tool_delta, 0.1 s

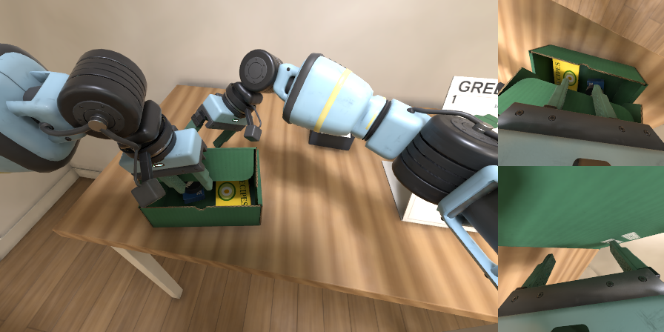R -110 329 376, -66 75 -8, -56 -55 -62, 103. L -104 317 243, 22 96 17, -97 22 3, 45. Base. Head 1 47. Camera 1298, 0 74 68, 100 0 0

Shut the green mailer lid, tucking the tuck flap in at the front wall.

R509512495500501498500 L494495478500500500499 B500500500 E501500
